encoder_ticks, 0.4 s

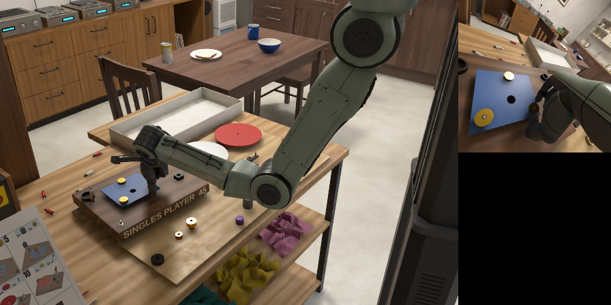R joints 4 17 86 -32 -84 60, 641 -139 77, 0 0 -100, 41 -91 0, 17, tips 19 31 129, 23 81 130, 8 53 81, -14 51 72. Torso joints 734. Base. Camera 56 831 869, 28 -81 -52, -94 -33 0
2095,2236,3025,1682,1095,2730,17,19,31,129,23,81,130,8,53,81,-14,51,72,734,0,0,2048

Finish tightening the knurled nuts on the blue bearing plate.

2096,2236,3038,1688,1093,2710,16,22,32,129,23,82,130,8,52,89,-14,49,79,734,0,0,2048
